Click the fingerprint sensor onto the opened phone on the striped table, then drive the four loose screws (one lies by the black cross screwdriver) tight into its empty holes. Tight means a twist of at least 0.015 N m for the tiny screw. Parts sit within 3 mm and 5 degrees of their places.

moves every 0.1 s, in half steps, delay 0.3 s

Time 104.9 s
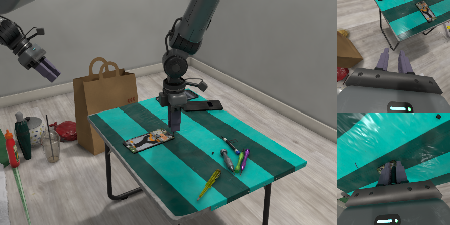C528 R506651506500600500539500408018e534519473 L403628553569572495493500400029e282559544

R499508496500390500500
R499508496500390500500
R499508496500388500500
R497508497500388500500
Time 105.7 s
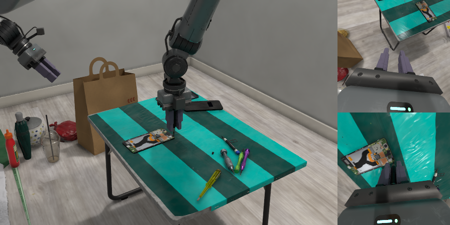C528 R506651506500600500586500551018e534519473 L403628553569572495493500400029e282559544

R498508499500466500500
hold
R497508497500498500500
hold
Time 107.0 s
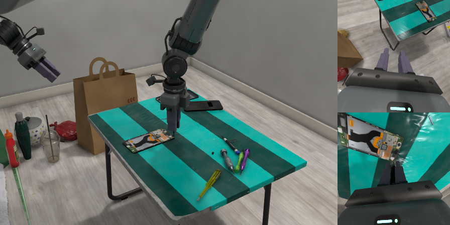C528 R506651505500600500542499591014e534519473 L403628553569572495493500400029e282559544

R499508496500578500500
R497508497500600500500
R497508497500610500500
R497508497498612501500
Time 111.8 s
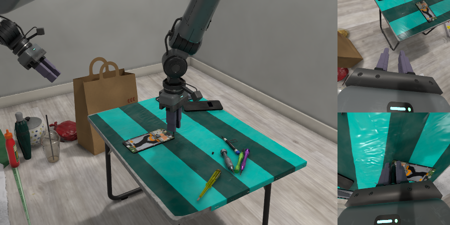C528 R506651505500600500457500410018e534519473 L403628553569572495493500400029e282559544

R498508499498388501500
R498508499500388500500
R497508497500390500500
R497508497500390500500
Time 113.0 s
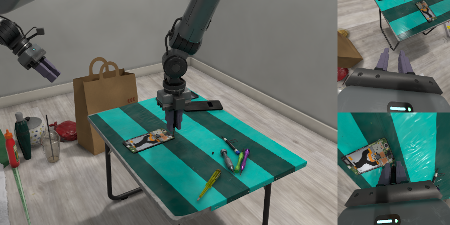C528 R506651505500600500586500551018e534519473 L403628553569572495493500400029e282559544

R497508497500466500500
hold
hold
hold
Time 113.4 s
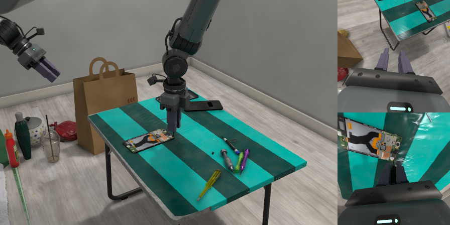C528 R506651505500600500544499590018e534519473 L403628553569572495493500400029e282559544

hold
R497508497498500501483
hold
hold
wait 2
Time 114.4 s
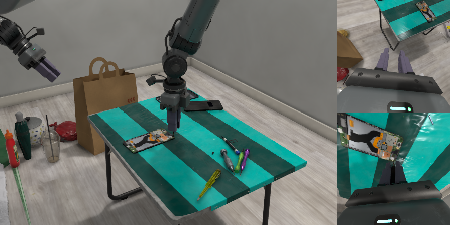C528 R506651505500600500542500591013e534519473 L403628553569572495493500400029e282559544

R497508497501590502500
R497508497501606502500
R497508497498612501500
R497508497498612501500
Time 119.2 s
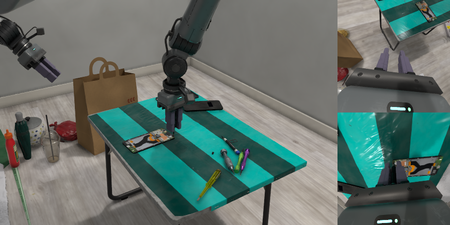C528 R506651505500600500431500427018e534519473 L403628553569572495493500400029e282559544

R497508497500388500500
R498508499500388500500
R497508497500388500500
R497508497498388501500
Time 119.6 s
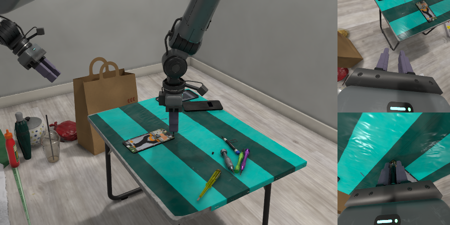C528 R506651505500600500509500400018e534519473 L403628553569572495493500400029e282559544

R499508496498388501500
R498508499500388500500
R497508497500390500500
R497508497500390500500
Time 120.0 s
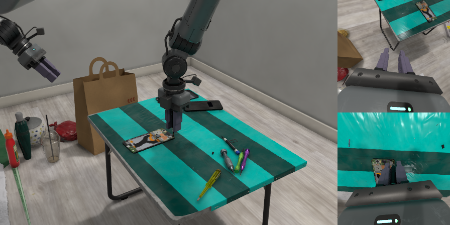C528 R506651505500600500581500441018e534519473 L403628553569572495493500400029e282559544

R499508496500388500500
R499508496498388501500
R497508497498388501500
R497508497500400500500
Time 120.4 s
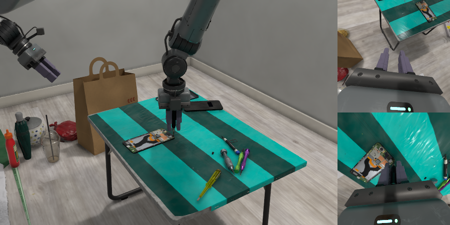C528 R506651505500600500598500521018e534519473 L403628553569572495493500400029e282559544

R497508497500424500500
R497508497500452500500
R498508499500478500500
hold
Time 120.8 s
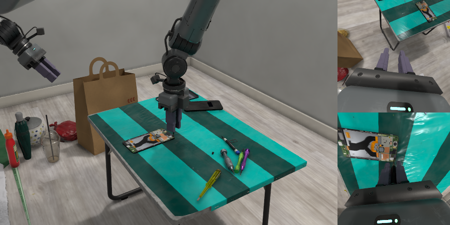C528 R506651505500600500555500583018e534519473 L403628553569572495493500400029e282559544

hold
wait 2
R497508497499500502482
hold
R499508498
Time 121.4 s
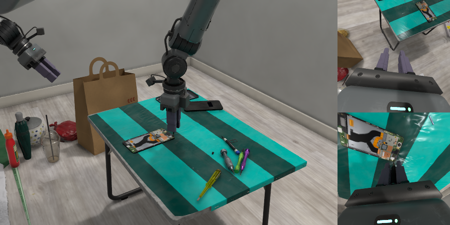C528 R506651505501600500542499591018e534519473 L403628553569572495493500400029e282559544

hold
hold
hold
hold
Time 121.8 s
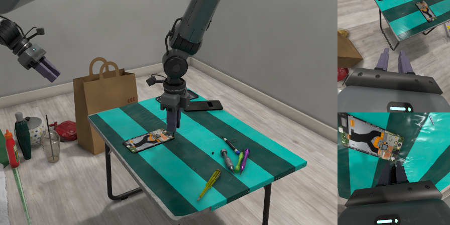C528 R506651505499600500542500591018e534519473 L403628553569572495493500400029e282559544

hold
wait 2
R497508497499514498500
R499508496499536498500
R499508496500562500500
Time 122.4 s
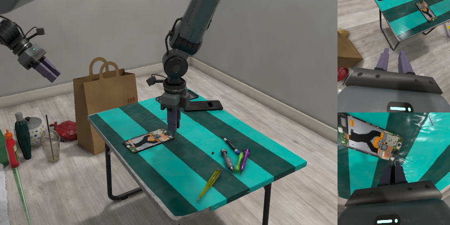C528 R506651505500600500542500591013e534519473 L403628553569572495493500400029e282559544

R499508496501590502500
R499508496498606501500
R499508496498612501500
R499508496500612500500
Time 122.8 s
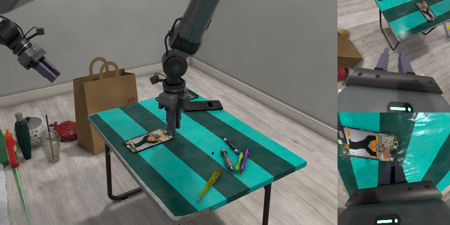C528 R506651505500600500564500577013e534519473 L402628553569572495493500400029e282559544

R499508496500612500500
R499508496498612501500
R497508497498612501500
R497508497498612499500
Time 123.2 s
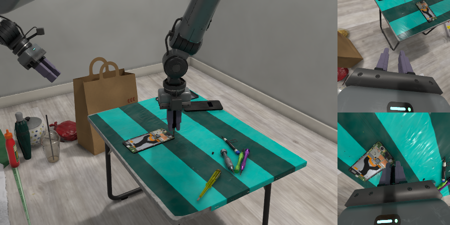C528 R506651505500600501600500505013e534519473 L403628553569572495493500400029e282559544

R497508497499612498500
R499508496500612500500
R499508496501612502500
R499508498498612501500
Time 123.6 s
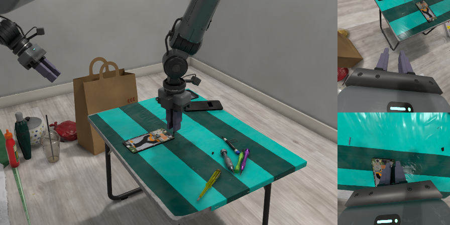C528 R506651505500600500570500428013e534519473 L403628553569572495493500400029e282559544

R498508499498612501500
R497508497500612500500
R497508497500612500500
R499508498498612501500
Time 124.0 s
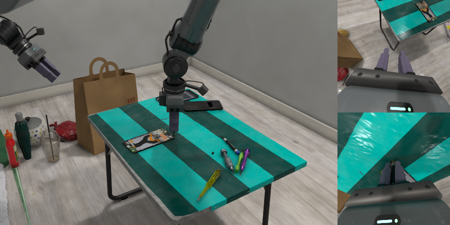C528 R506651505500600500492500400013e534519473 L403628553569572495493500400029e282559544

R499508498498612501500
R499508496500612500500
R499508496500612500500
R499508498500612500500
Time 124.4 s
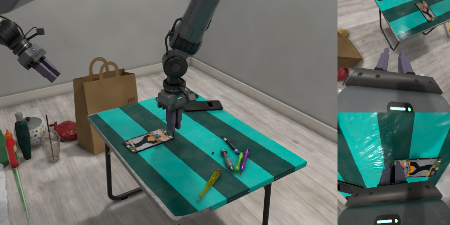C528 R506651505500600500420500440013e534519473 L403628553569572495493500400029e282559544

R498508499500612500500
R499508498500612500500
R499508498500612500500
R499508498498600501500
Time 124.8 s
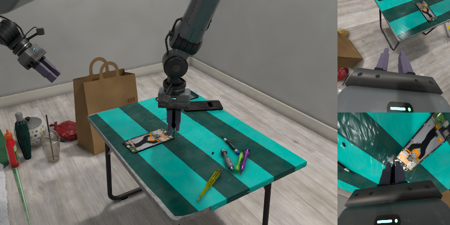C528 R506651505500600500402500520013e534519473 L403628553569572495493500400029e282559544

R499508498500576500500
R499508496500548500510
R499508496500522500505
hold
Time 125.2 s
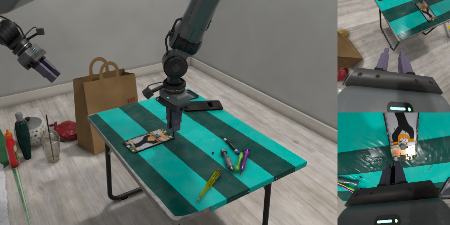C528 R506651505500600500447500585013e534519473 L402628553569572495493500400029e282559544

hold
hold
hold
R498508499500488500500
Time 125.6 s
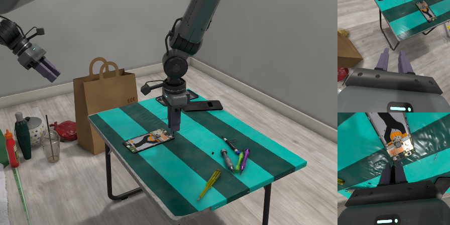C528 R506651505500600500467500594019e534519473 L403628553569572495493500400029e282559544

R498508499500466500500
R497508497500438500500
R499508496500410500500
R499508496499394498500
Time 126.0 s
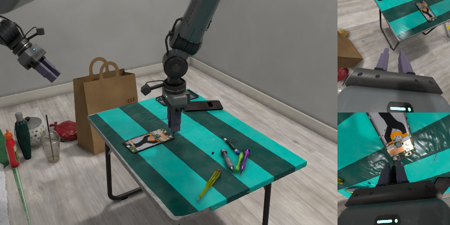C528 R506651505500600500463499593018e534519473 L403628553569572495493500400029e282559544

R497508497499388498500
R497508497498388501500
R497508497498388501500
R498508499500388500500
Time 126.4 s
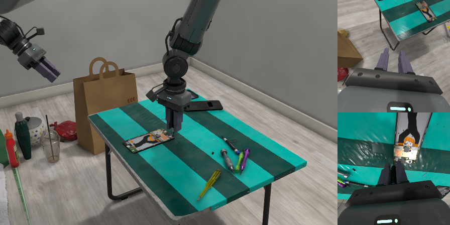C528 R506651505500600501416500554018e534519473 L403628553569572495493500400029e282559544

R498508499500388500500
R497508497500388500500
R497508497500388500500
R497508497500388500500
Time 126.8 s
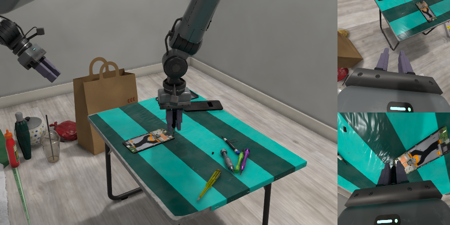C528 R506651505500600500404500472018e534519473 L403628553569572495493500400029e282559544

R497508497500390500500
R497508497500388500500
R499508496500388500500
R499508496500388500500
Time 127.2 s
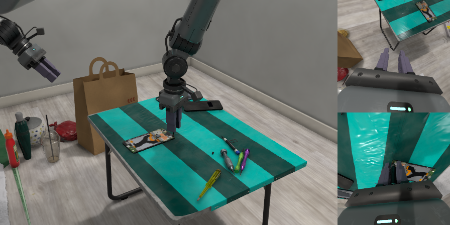C528 R506651505500600500457500410018e534519473 L403628553569572495493500400029e282559544

R498508499499388498500
R498508499499390498500
R497508497498388501500
R498508494498388501500
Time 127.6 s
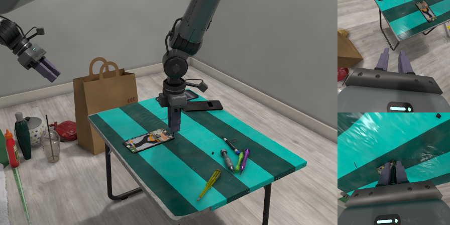C528 R506651505500600501540501408018e534519473 L403628553569572495493500400029e282559544

R499508496500388500500
R497508497500388500500
R497508497500388500500
R498508499500390500500
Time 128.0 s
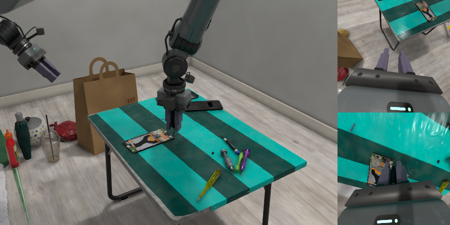C528 R506651505500600500595500469018e534519473 L403628553569572495493500400029e282559544

R498508499500390500500
R498508499498402501500
R499508496498422501500
R499508496500450500500
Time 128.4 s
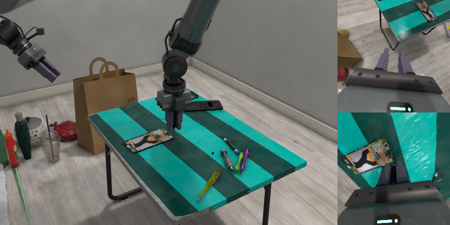C528 R506651505500600500586500551018e534519473 L403628553569572495493500400029e282559544

R497508497500480500500
R497508497
hold
hold
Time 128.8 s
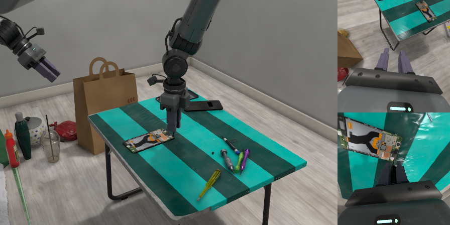C528 R506651505500600500544500590018e534519473 L403628553569572495493500400029e282559544

hold
R499508496500500500482
hold
R497508497
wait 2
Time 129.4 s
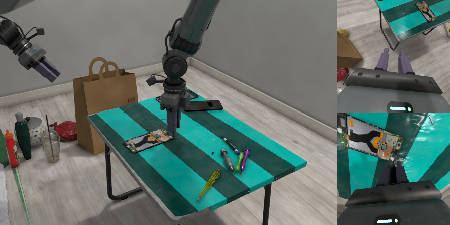C528 R506651505500600500542500591018e534519473 L403628553569572495493500400029e282559544

hold
R498508499500512500500
R497508497500534500500
R497508497498562501500
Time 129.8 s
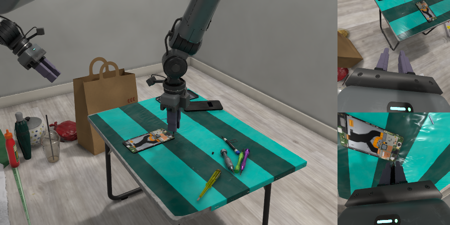C528 R506651505500600500542500591014e534519473 L403628553569572495493500400029e282559544

R498508499499590502500
R497508497500606500500
R497508497500612500500
R498508499500612500500
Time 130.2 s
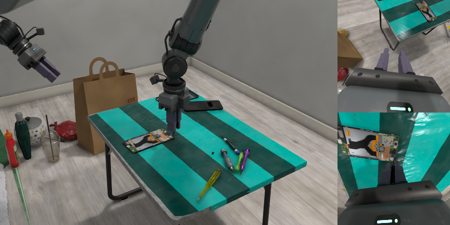C528 R506651505500600500564500577013e534519473 L403628553569572495493500400029e282559544

R498508499500612500500
R498508499500612500500
R499508498500612500500
R499508498500612500500
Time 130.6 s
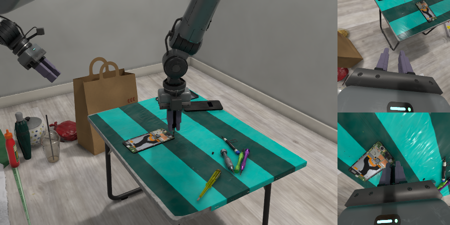C528 R506651505500600500600500505013e534519473 L403628553569572495493500400029e282559544

R499508498500612500500
R499508498498612501500
R499508496498612501500
R499508496499612498500
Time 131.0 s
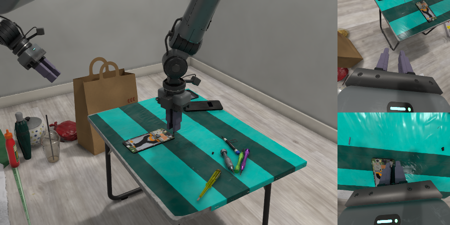C528 R506651505500600500570500428013e534519473 L402628553569572495493500400029e282559544

R499508496499612498500
R499508496500612500500
R499508496498612501500
R499508496498612501500
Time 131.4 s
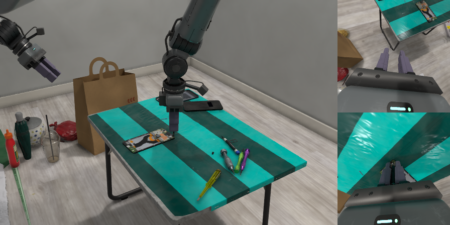C528 R506651505500600500492500400013e534519473 L403628553569572495493500400029e282559544

R499508496500612500500
R499508496500612500500
R499508496498610501500
R499508496498612501500
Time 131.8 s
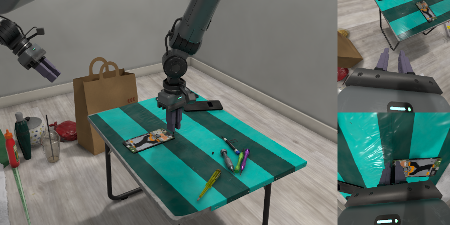C528 R506651505500600500420500440013e534519473 L403628553569572495493500400029e282559544

R497508497500612500500
R497508497500612500500
R497508497500612500500
R497508497500598500500
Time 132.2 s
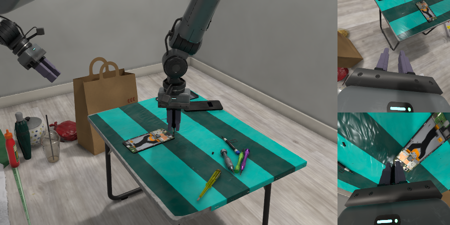C528 R506651505500600500402500520013e534519473 L403628553569572495493500400029e282559544

R497508497501576502500
R497508497501550502510
R497508497498522501505
R497508497498506501500
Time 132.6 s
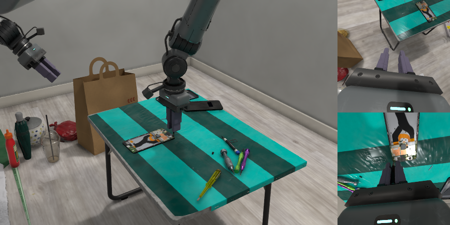C528 R506651505501600500447500585013e534519472 L403628553569572495493500400029e282559544

hold
R499508496500488500500
R499508498500466500500
R498508499500438500500
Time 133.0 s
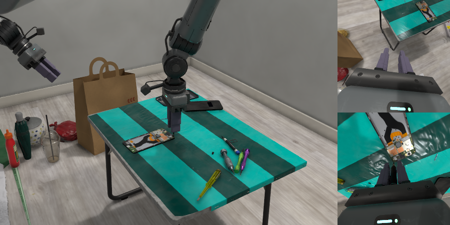C528 R506651505500600500467500594023e534519472 L403628553569572495493500400029e282559544

R498508499500410500500
R497508497500394500500
R497508497500388500500
R497508497500388500500
